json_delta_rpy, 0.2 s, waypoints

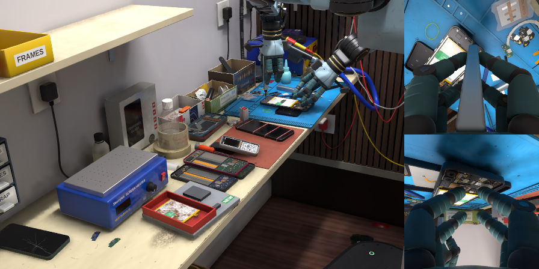R 377 -26 44, 54 46 -70, -65 76 0, 14, tips 19 -15 131, 19 15 131, -19 15 131, -19 -14 131. L 491 -27 82, -3 3 -100, 81 -59 -4, 7, tips 19 13 131, 19 -10 131, -19 -5 130, -19 5 130. Base. Camera -528 1255 645, 66 -62 -42, -70 -71 -5

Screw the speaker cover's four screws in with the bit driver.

{"right": {"position": {"x": 0.7, "y": -0.7, "z": -6.5}, "rotation": {"roll": -0.1, "pitch": 0.3, "yaw": -0.1}, "grip": 0.15, "thumb": {"thumb_x": 0.3, "thumb_y": -1.3, "thumb_z": 1.0}, "index": {"index_x": 0.0, "index_y": 2.0, "index_z": 1.4}, "middle": {"middle_x": 0.0, "middle_y": 0.4, "middle_z": 0.1}, "ring": {"ring_x": 0.0, "ring_y": -0.4, "ring_z": 0.1}}, "left": {"position": {"x": 12.4, "y": -3.9, "z": -0.6}, "rotation": {"roll": -0.4, "pitch": 0.1, "yaw": 38.5}, "grip": 0.00, "thumb": {"thumb_x": 0.2, "thumb_y": -16.6, "thumb_z": -6.8}, "index": {"index_x": 1.0, "index_y": 24.0, "index_z": -14.0}, "middle": {"middle_x": 0.0, "middle_y": 19.9, "middle_z": -11.7}, "ring": {"ring_x": 0.0, "ring_y": -20.9, "ring_z": -12.0}}, "base": {"forward": -0.1, "left": -0.1, "turn_left": 0.0}}
